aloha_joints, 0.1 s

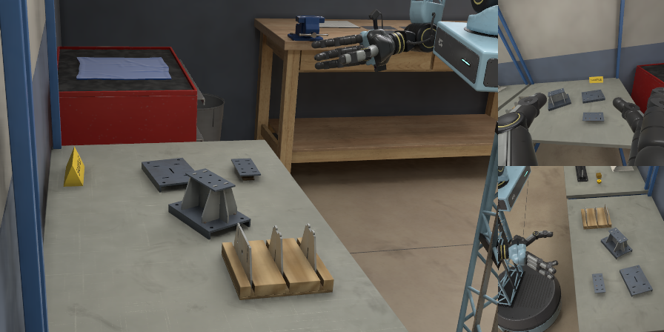R joints 87 53 9 138 80 71 -89, 395 -270 331, 91 36 -17, 33 -92 -19, 122, tips 0 -75 176, 30 122 160, 0 70 178, -30 122 160. Torso joints 781. Camera 634 1541 722, -1 -93 -37, -100 -1 5
[1.512, 0.929, 0.157, 2.409, 1.398, 1.236, -1.545, 0.80, 0.000, -0.075, 0.176, 0.030, 0.122, 0.160, 0.000, 0.070, 0.178, -0.030, 0.122, 0.160, 0.781]

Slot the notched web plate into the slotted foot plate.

[1.411, 0.911, 0.173, 2.435, 1.385, 1.153, -1.493, 0.70, 0.000, -0.068, 0.176, 0.030, 0.124, 0.157, 0.000, 0.059, 0.178, -0.030, 0.124, 0.157, 0.781]
